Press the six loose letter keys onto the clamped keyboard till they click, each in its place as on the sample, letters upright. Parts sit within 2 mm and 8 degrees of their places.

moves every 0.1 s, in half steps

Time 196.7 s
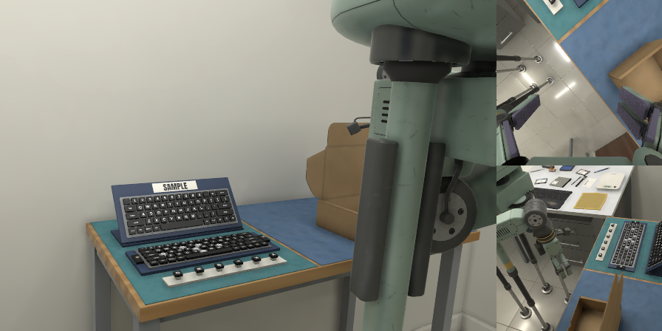C511 R574553472495600504513497599120e647514418

R500500500500500500460
R488500498508504498460
R472500493522510498460
R443500486534520501460
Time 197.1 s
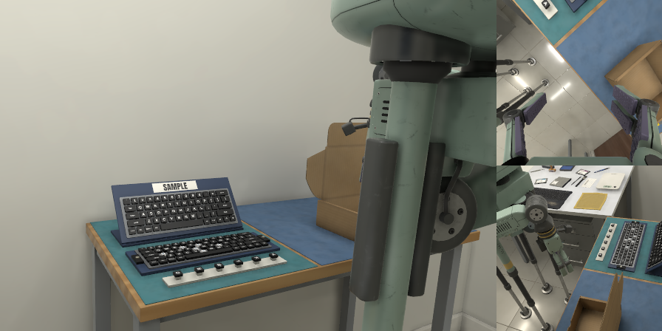C511 R570553471497599515519486597101e647513417

R413502483542530507460
R397504483534536517460e474464534
R391506485518542526460e469492584
R394510489503544531460e457500604
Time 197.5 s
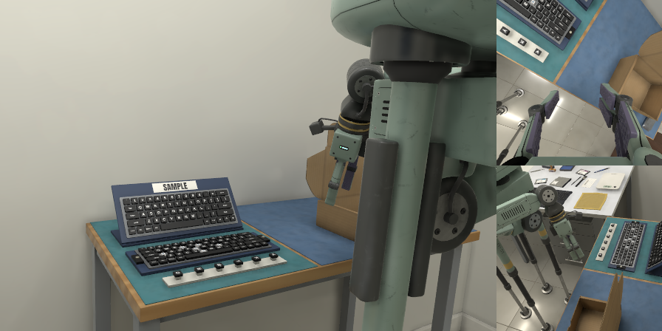C511 R548554468492593536548472583064e642506425

R394514489493546533460e450508614
R397522488484546528464e431512622
R401534492475544520500e415516622
R411554496466540508500e405514612
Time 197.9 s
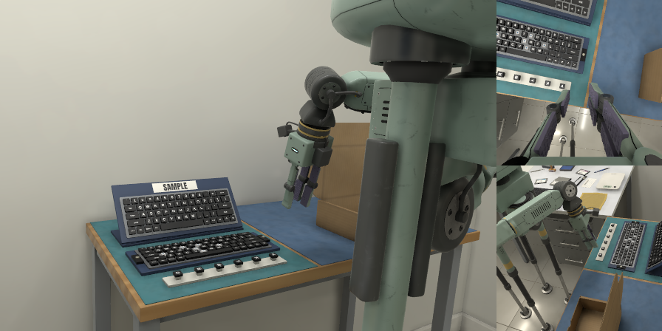C511 R526560466487596526577493564028e626507451

R428574498457534494500e398536608
R453572501462524486500e415546585
R478554502470514483500e443534553
R493528501483506490500
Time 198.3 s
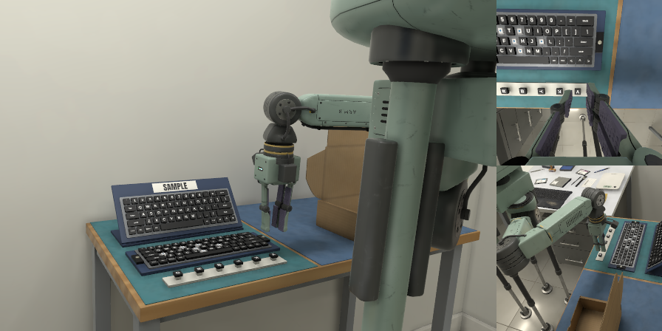C511 R517573466500600501586500551024e608514469

R498514499493502496500
hold
hold
hold
hold
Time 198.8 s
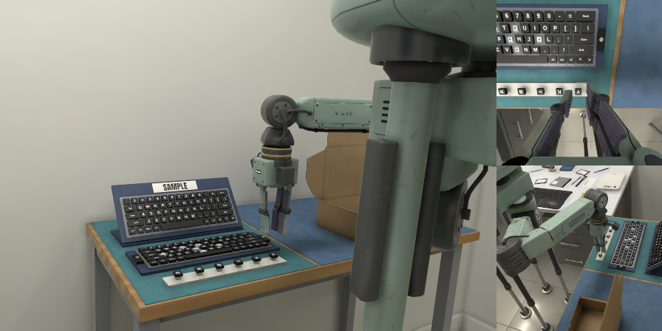C511 R517574466500600500586500551024e607515470

hold
R503512495
R507524488500502500500
R506532485500504500500
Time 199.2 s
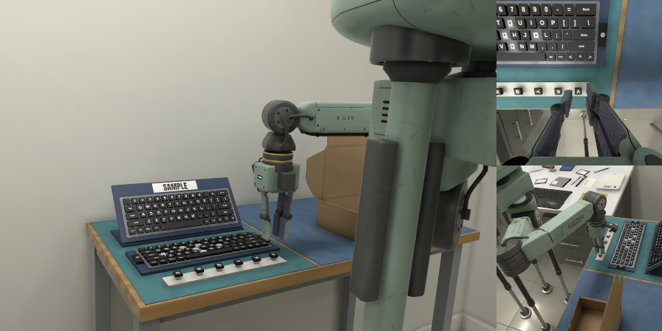C511 R518578464500600500587500550024e608516470

R505536487500504500500
R504534493
R502530497
R501522498
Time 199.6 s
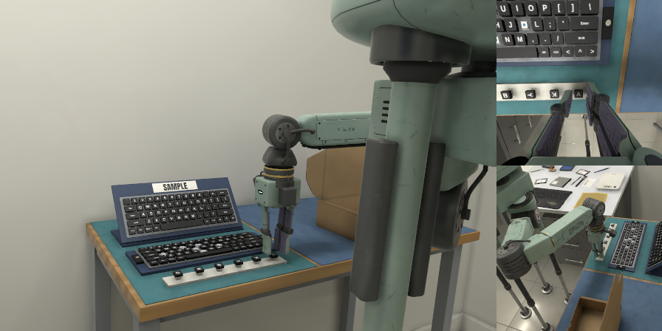C511 R518585463500600500587500549024e608518471

R500516500
hold
hold
hold
R500500500500498500485
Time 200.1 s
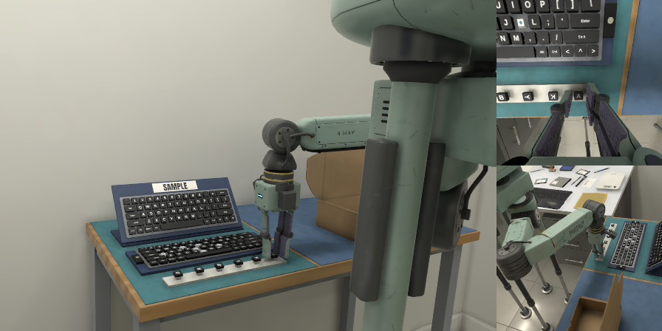C511 R518587463500600500587500549024e608519471

R500500500500494500500
hold
hold
hold
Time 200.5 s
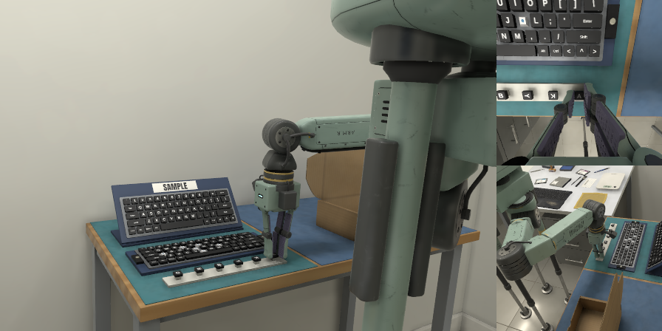C511 R518587463500600500586500551015e608519471

R500498500
R500490500
R496480500
R480480498
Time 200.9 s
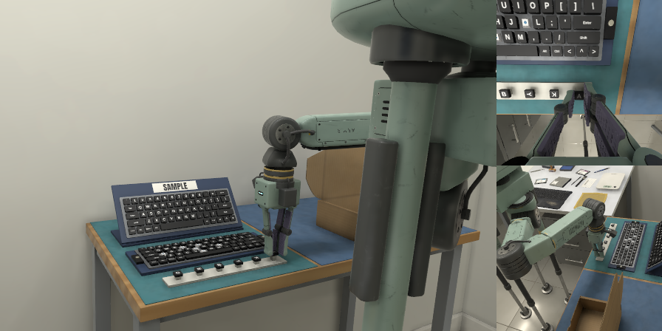C511 R518584463500600500586500551015e608518471

R460484498
R429488497
R400492494
R387496494
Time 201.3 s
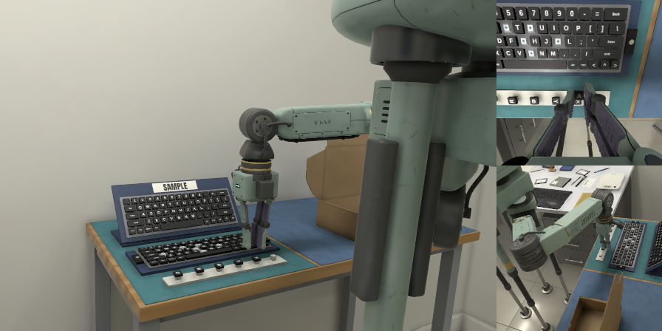C511 R503582462501600500586499551015e592515477

R387496494e383500528
R390498496
R388502495
R385506493
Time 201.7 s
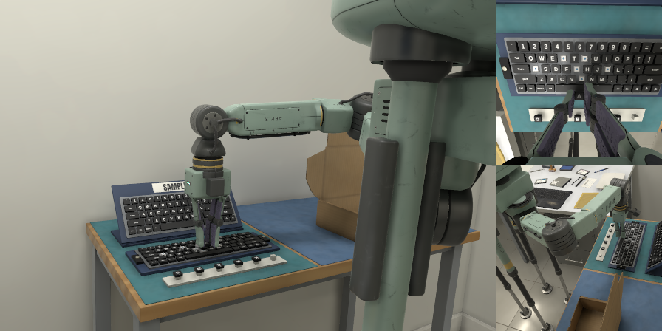C511 R478581460501600500586499551015e566515482

R391508494
R419510498
R446514497
R475518500
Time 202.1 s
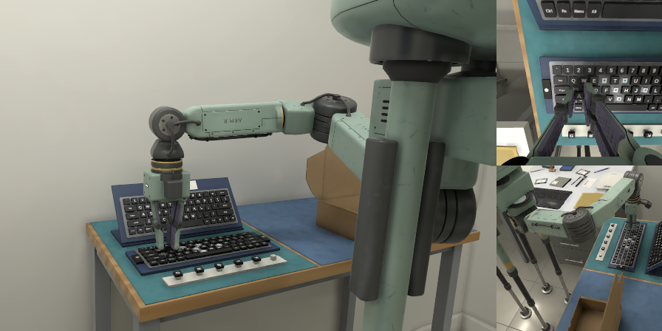C511 R460584459501600500586499551015e547517480

R495518502
hold
R502504501
hold
hold
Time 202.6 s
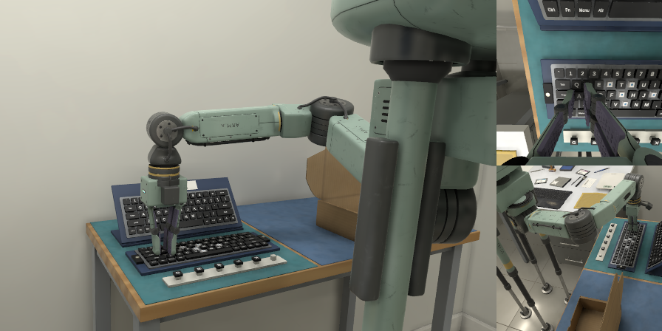C511 R459586459500600500586500551015e546518481

R500500500500500500510
R500500500500500500509
hold
hold
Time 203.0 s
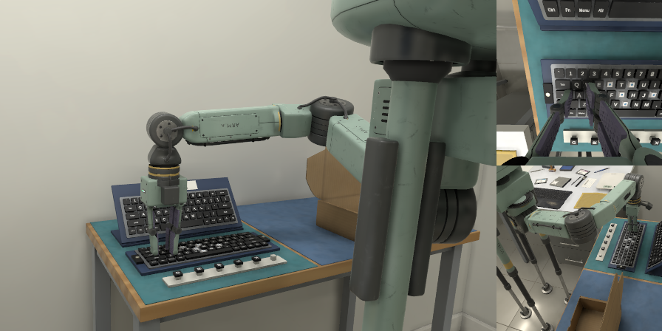C511 R459586459500600500586500551024e546518481

hold
R502496501
R505492503502500497500
R514492508505500491500
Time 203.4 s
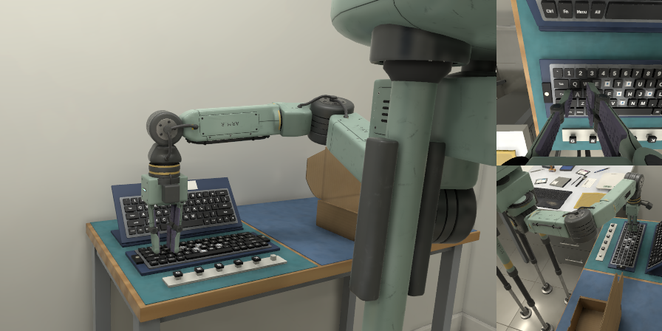C511 R460585460502600501586498551024e546517480

R519498511507500488500
R514506508506500490500
R505512503
R502512501
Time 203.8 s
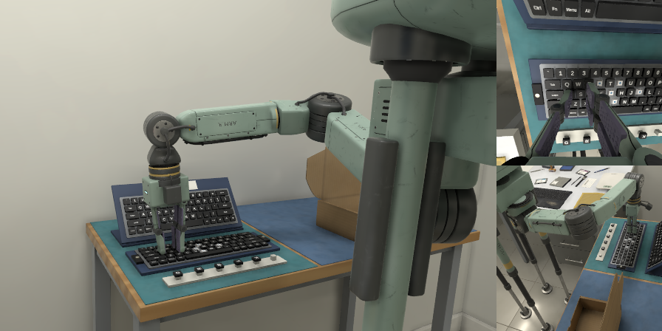C511 R462586461507600504585491551024e545516480

R502514501
hold
hold
hold
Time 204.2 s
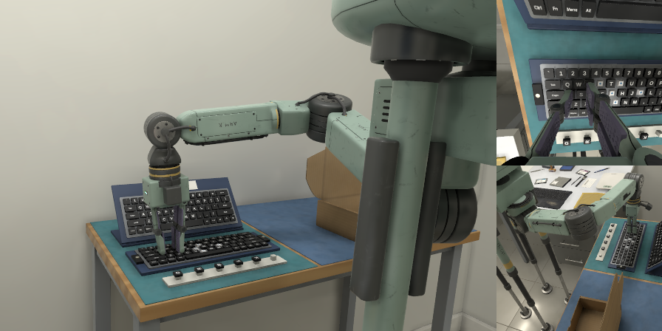C511 R462586461507600504585492551024e545516480

R502498501
R503484499
R506478485500500500500
R511478467499500502500
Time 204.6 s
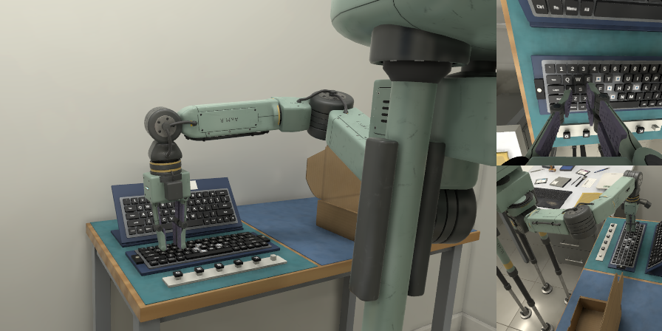C511 R463583459507600504585492551024e546514479

R518486444497500505500
R525492422496500507500
R527498414496498507500e511498501
R526504416494498506500
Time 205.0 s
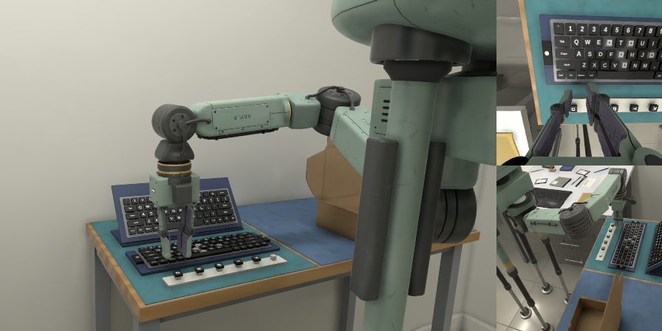C511 R469581442502600502585497552024e549512479

R520512436495500504500
R512518458496500503500
R505522480
R501522494
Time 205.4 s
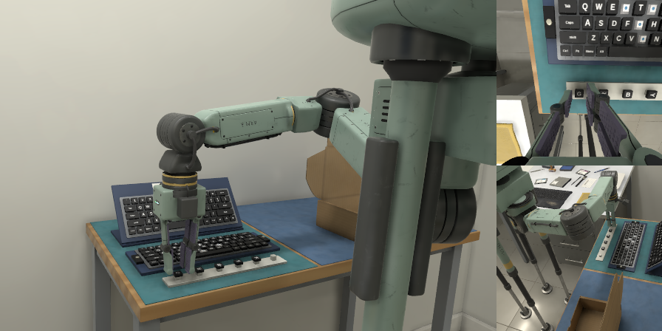C511 R471585434500600500585500552024e549513480

R500514500
R500504500500500500500
hold
R500500500
R499500502500500500485
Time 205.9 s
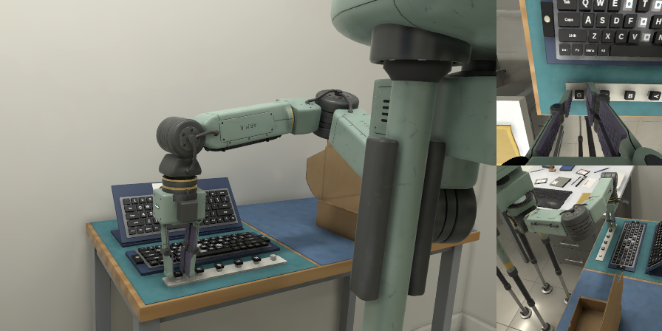C511 R471586434500600500585500552024e548514480

R499500502500504500500
R500500500500506500500
hold
hold
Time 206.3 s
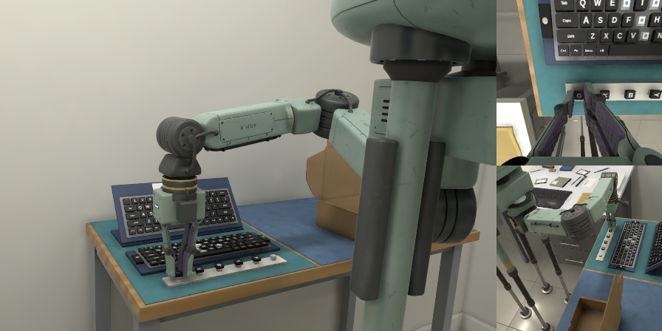C511 R471586434500600500587500550015e548514480

hold
R500498500500500500494
R500490500
R501482503
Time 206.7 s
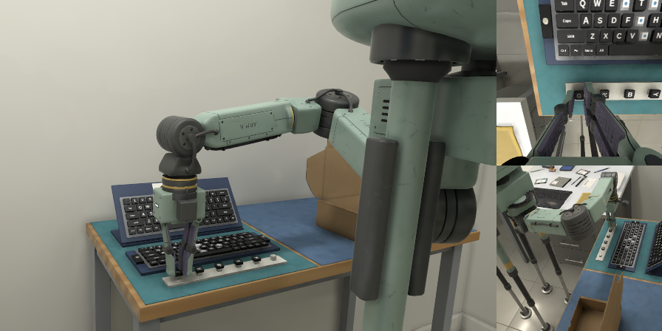C511 R471585434500600500587500550015e548513480

R503478520
R504480541
R510486572
R513494599500498500500
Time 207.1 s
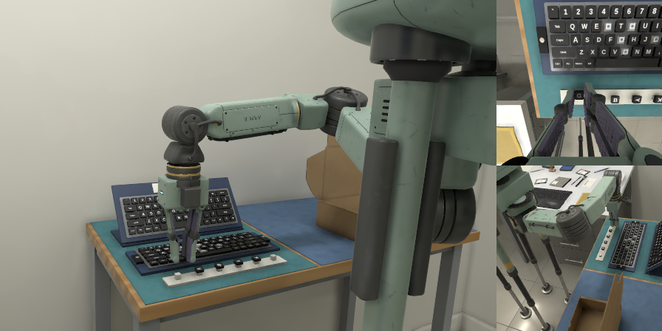C511 R472581443500600500587500550015e554513480

R514500614
R515506612
R513512583
R507518552
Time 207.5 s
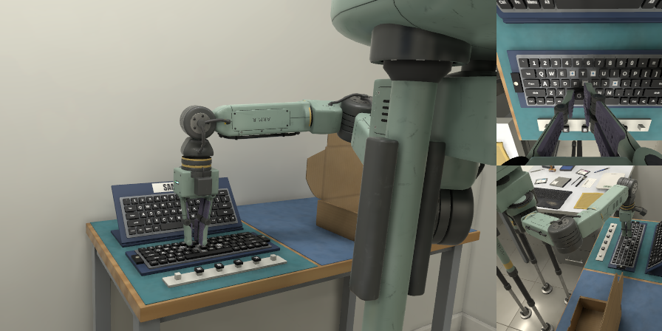C511 R475582466500600499586500551015e564516482

R501520523
R499518506e500518504
R500510500e501512503
hold
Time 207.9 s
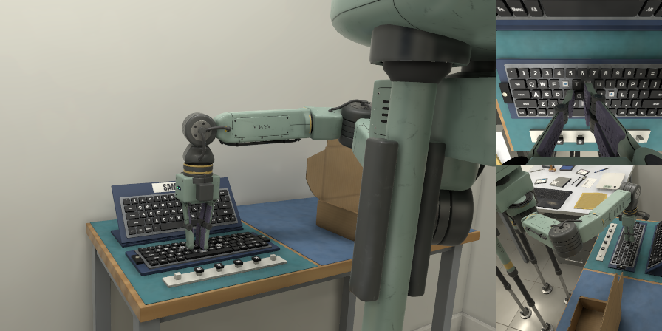C511 R475586469500600500586500551015e565519483

R500500500
hold
R500502500500498500510
R501500498500498500509
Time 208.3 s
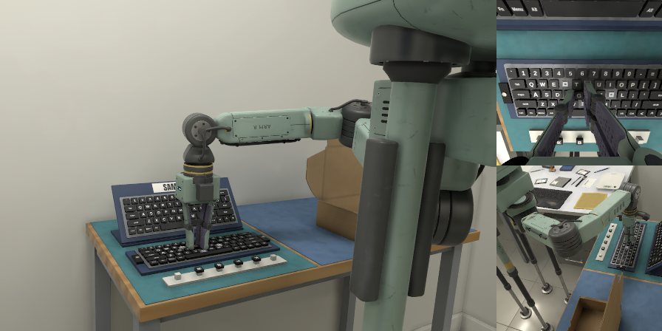C511 R475586469500600500586500551016e565519483

R501500498500500500500
R500500500
hold
R501496503
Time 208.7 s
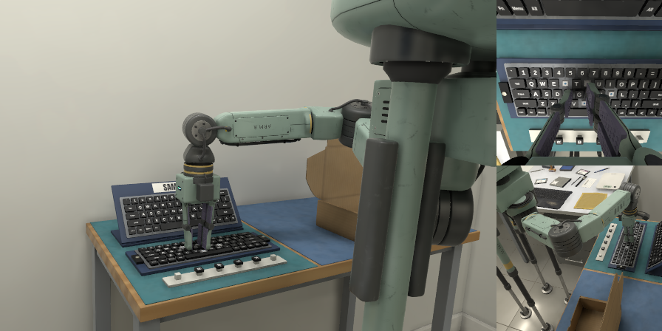C511 R475586469500600500586500551024e565519483

R505492503502500497500
R514492508505500491500
R519498511508500486500
R513506510506500490500
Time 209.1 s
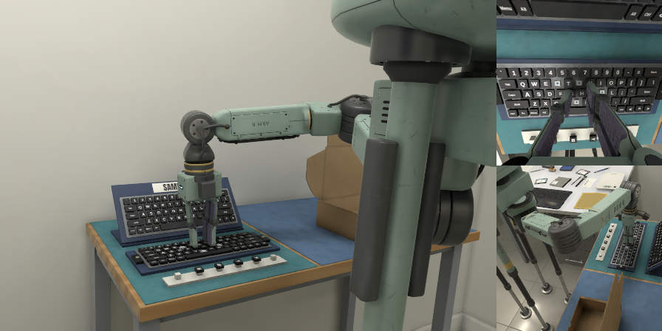C511 R478585471507600504586492551024e564516482

R505512503
R500512500
R500514500
R502514501
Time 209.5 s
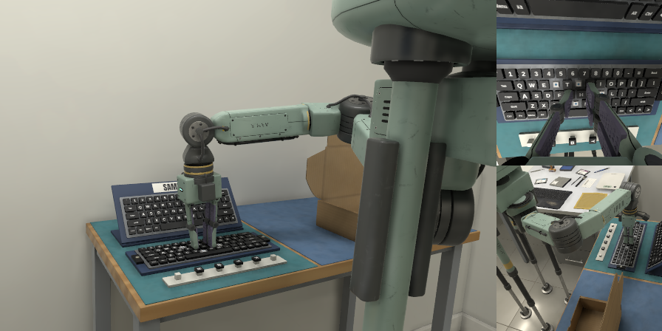C511 R478586471507600504586492551024e563516482

hold
hold
R502498501
R504486500
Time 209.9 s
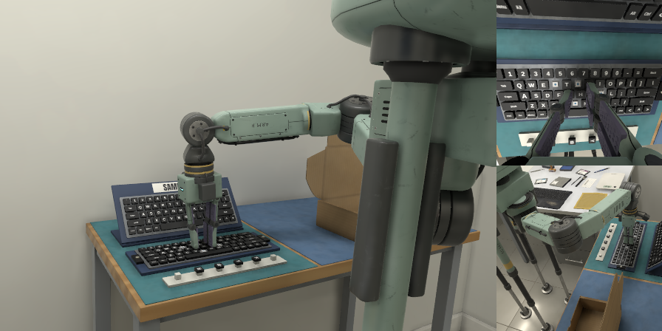C511 R479585471507600504586492551024e563516482

R518478492500500500500
R536476481499502502500
R562484471498502503500
R586492461496502507500
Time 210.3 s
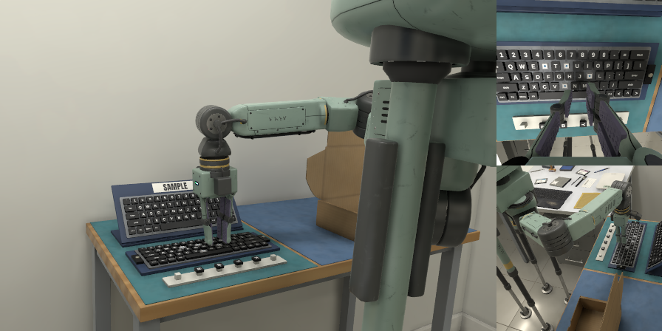C511 R489581466505600503586494550024e572513481

R599500455496502507500
R594506454494502506500
R571512467495502504500
R546518480496502503500
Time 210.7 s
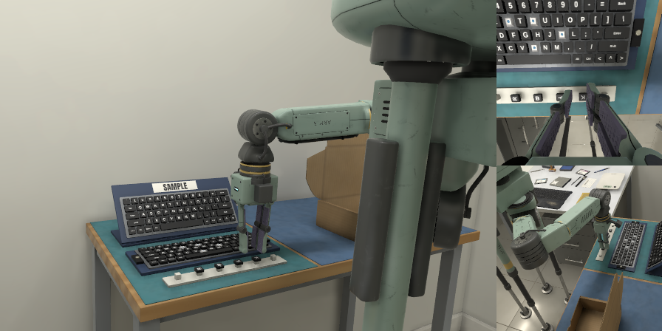C511 R507583458500600501587500549024e594514476

R523522488
R507522495
R501514498
hold
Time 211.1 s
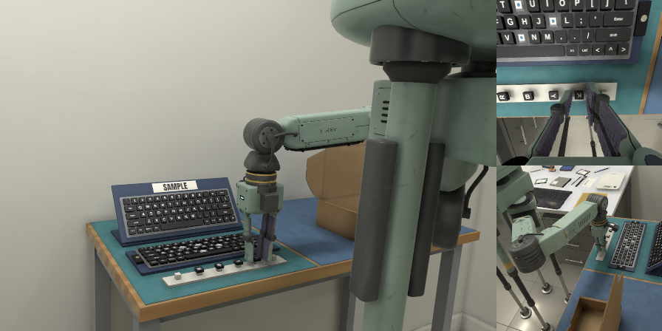C511 R509587457500600500587500549024e597516476

R499500502
hold
hold
hold
R500500500500496500485
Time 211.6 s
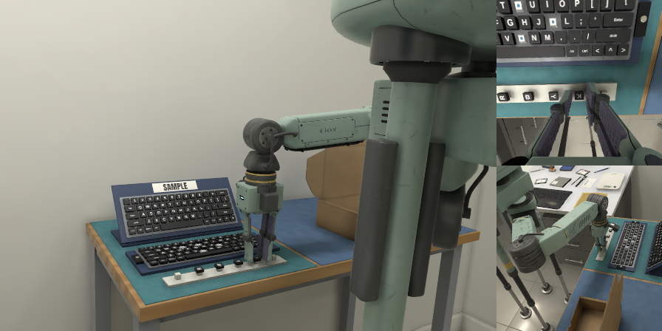C511 R509587457500600500587500549024e597516476

R500500500500494500500
hold
hold
hold
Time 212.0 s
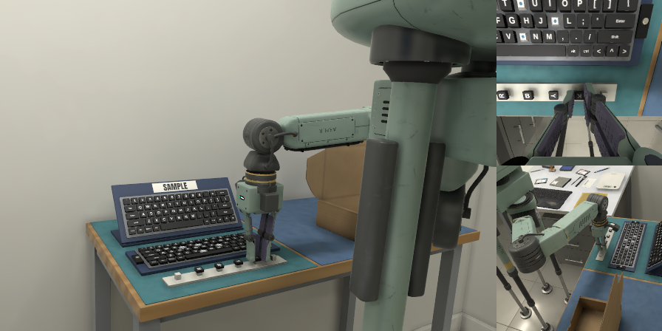C511 R509587457500600500586500551015e597516476

R500498500
R500490500500500500494
R500482500500496500500
R496482503500482500500e498506503
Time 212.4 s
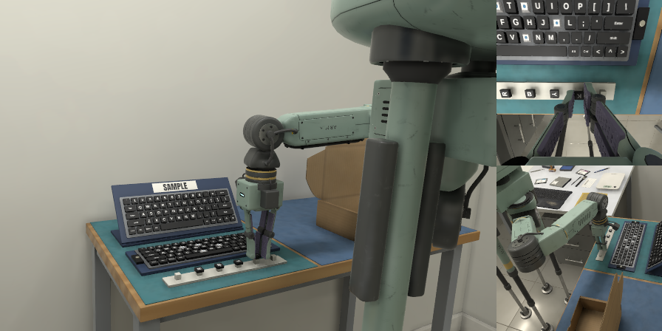C511 R509584457500600500585500552015e597516475

R491486508500464500500
R484490516500434500500
R478494520500406500500
R475496520500396500500
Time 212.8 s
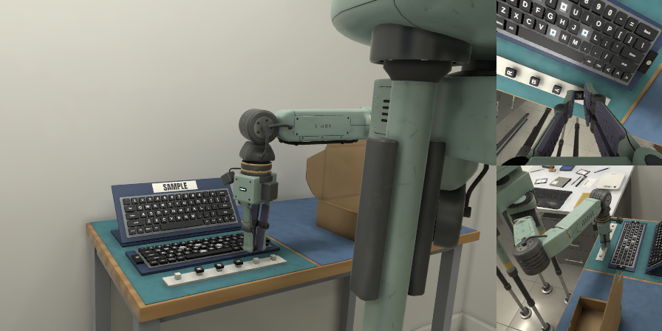C511 R505582460500600500552500585015e594520478

R476496523500394500500
R476496523500394500500
R476498523502394501500
R476500523502392501500e477534512
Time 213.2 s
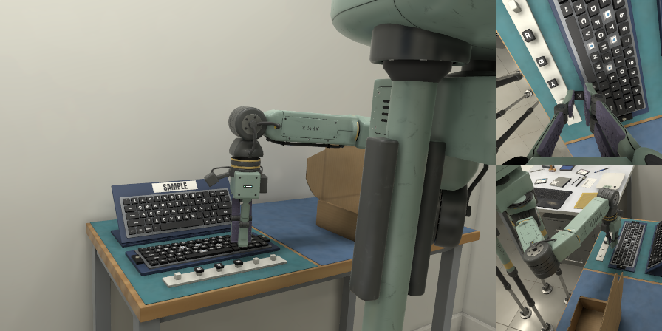C511 R500581465500600500474500597015e589526481

R476500523500394500500
R476500523500394500500
R477502521502394501500
R477504521502394501500
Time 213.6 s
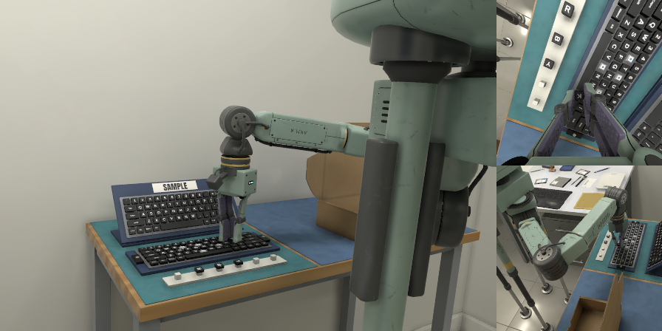C511 R495581470500600500412500548015e583532483

R476504523500394500500
R476506523500396500500
R475506520500398500500e479504504
R482508515502422501500e488482500
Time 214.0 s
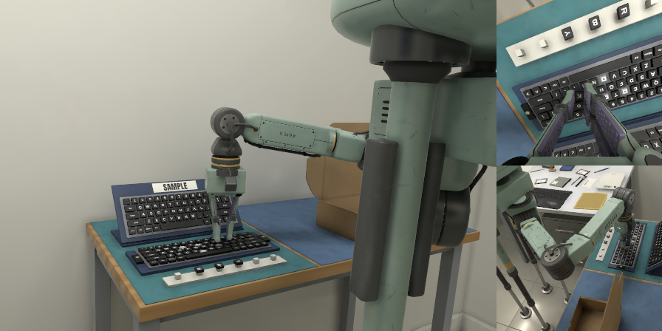C511 R489583475500600499404500471015e578535484

R490512510502448501500e494482499
R495514504500476500500e497502501
R499516502500492500500
R500512500
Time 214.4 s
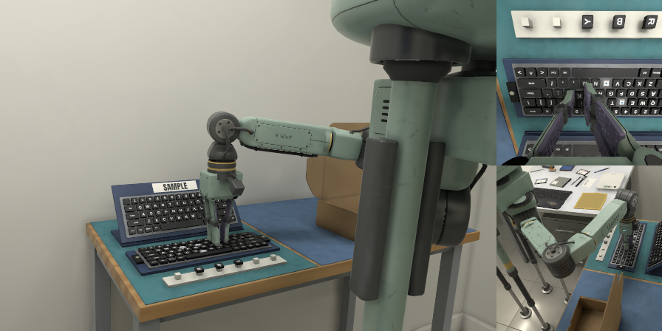C511 R488586476500600500414500449015e577534484

hold
hold
R500500500500500500510
R500500500500500500509
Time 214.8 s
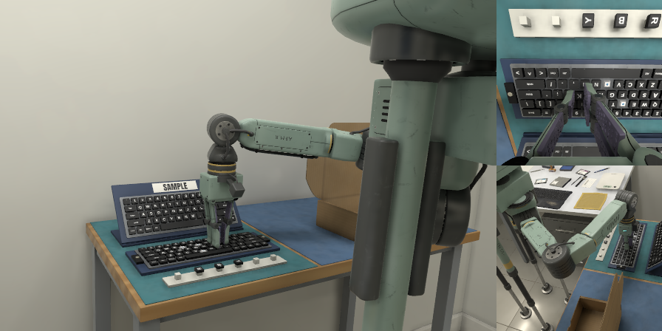C511 R488586476500600500414500449015e577534484

hold
hold
hold
R498496499499500502500
